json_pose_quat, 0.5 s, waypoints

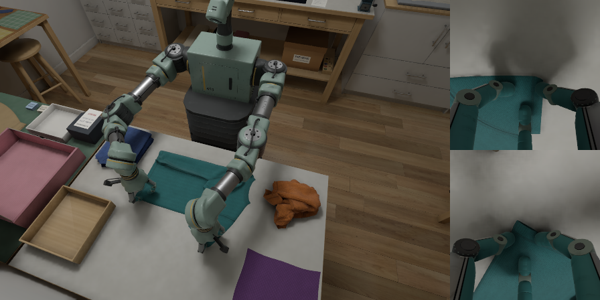R 594 -167 15, 0 0 -100, -100 1 0, 32, tips 0 -24 146, 20 12 145, -21 12 145. L 681 138 16, 0 0 -100, 100 -1 0, 31, tips 0 24 145, 20 -12 145, -20 -12 145. Base. Camera 885 267 863, -56 -17 -81, -29 96 0
{"right": {"position": [0.594, -0.167, 0.015], "rotation": [0.000, 0.704, -0.710, 0.000], "gripper": 0.032, "thumb": [0.000, -0.024, 0.146], "index": [0.020, 0.012, 0.145], "middle": [-0.021, 0.012, 0.145]}, "left": {"position": [0.681, 0.138, 0.016], "rotation": [0.002, -0.710, -0.705, 0.001], "gripper": 0.031, "thumb": [0.000, 0.024, 0.145], "index": [0.020, -0.012, 0.145], "middle": [-0.020, -0.012, 0.145]}, "base": [0.000, 0.000, 0.000]}

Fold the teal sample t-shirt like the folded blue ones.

{"right": {"position": [0.592, -0.166, 0.012], "gripper": 0.005, "thumb": [0.000, 0.007, 0.130], "index": [-0.015, -0.008, 0.121], "middle": [0.014, -0.008, 0.121]}, "left": {"position": [0.679, 0.139, 0.012], "gripper": 0.006, "thumb": [0.000, -0.007, 0.130], "index": [-0.015, 0.009, 0.121], "middle": [0.016, 0.010, 0.120]}}
